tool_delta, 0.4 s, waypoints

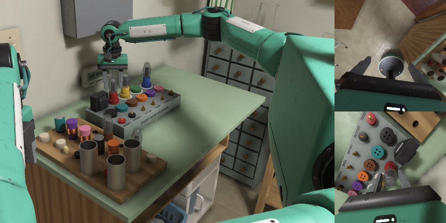R -176 548 1172, 0 100 -1, -99 0 -16, 46. L -250 407 460, 0 100 0, 14 0 99, 110. Base. Camera 1572, 3 49 87, 100 -6 0

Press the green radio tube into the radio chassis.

R501500483500499500500 L500500500500500500500 B500500500
